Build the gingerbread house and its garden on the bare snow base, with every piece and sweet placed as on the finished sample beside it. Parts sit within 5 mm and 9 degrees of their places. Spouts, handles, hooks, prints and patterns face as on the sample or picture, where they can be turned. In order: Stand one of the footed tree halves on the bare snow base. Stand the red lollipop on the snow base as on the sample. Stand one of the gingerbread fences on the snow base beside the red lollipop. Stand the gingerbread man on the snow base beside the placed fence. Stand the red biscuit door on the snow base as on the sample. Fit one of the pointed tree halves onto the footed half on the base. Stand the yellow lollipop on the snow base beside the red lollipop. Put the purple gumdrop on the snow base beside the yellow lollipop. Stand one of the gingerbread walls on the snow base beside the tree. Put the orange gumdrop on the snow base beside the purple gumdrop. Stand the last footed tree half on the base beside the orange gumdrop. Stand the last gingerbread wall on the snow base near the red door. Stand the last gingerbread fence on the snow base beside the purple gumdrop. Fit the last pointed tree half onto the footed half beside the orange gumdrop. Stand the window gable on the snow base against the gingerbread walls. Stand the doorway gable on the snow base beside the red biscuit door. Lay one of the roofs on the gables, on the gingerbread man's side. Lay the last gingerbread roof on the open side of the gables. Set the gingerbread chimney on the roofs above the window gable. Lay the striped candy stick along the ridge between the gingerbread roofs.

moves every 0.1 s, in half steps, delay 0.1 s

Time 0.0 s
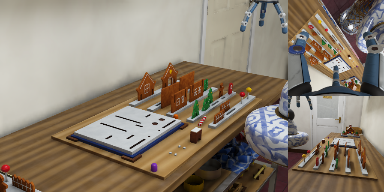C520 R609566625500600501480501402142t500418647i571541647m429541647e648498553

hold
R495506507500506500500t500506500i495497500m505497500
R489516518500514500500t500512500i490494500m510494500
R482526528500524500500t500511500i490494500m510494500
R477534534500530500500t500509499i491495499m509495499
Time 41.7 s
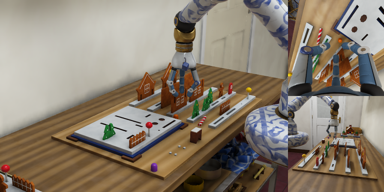C520 R540621606501600498415502552036t500474646i523513646m477513646e567518543

R563502589503498500500e495502562
R564504588e493508563
R564506588501496499500e494510568
R562506587e496510572
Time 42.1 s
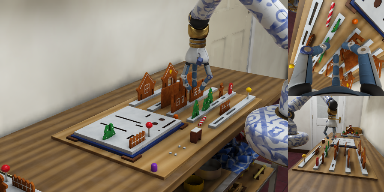C520 R554622625501600499414501551036t500474646i523513646m477513646e566519558

R562508587501498501500e500512574
R562510587501498501500e503516577
R563512589503498500500e505520577
R564514588503498500500e510524578
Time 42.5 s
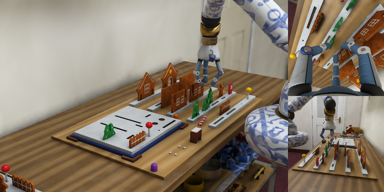C520 R570624646501600499413501548036t500474646i523513646m477513646e567523574

R563514586503498500500e514526577
R556514579501498501500e514526571
R548512567501498501500e516524562
R534510545503498500500
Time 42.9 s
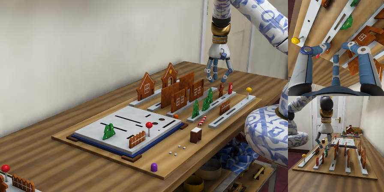C520 R581627661500600499412501547036t500474646i523513646m477513646e570529590

R516504520
hold
hold
hold
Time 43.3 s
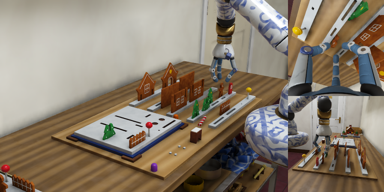C520 R584628665500600500412501547036t500474646i523513646m477513646e571530593

hold
R500508500500504500500t500504500i496498500m504498500
R501518501500508500500
R501530501t500504500i496498500
R501536499i498499499m502499499
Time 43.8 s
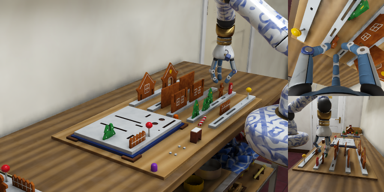C520 R584630665500600500413500550029t500477646i520512646m480512646e570531594

R501536499t500508497i489494495m511494495
R500532500t500504500i497498500m503498500
R500522500t500508501i494496502m506496502
Rt500502500i498499500m502499500
